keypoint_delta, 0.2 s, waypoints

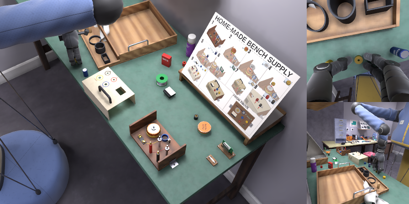R -373 1135 1106, 0 100 0, 22 0 -98, 30, tips 0 -27 176, 15 25 178, -15 25 178. Base. Camera 1159, 0 80 59, 100 0 0

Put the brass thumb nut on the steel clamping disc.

R499504500500500505502500496t500500500i500500500m500500501 B500500500
